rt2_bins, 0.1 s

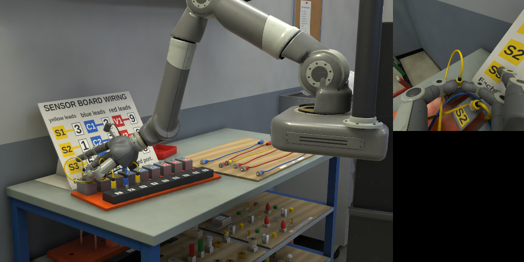R 729 152 68, 73 44 -52, 53 -84 5, 6, tips 0 -14 158, 30 94 176, 0 16 160, -30 95 176. Base. Camera -159 1385 506, 38 -90 -20, -92 -39 1

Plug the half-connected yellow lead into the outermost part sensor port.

0 128 128 128 128 128 128 255 128 128 128 128 128 128 128 128 128 128 128 128 128 128 128
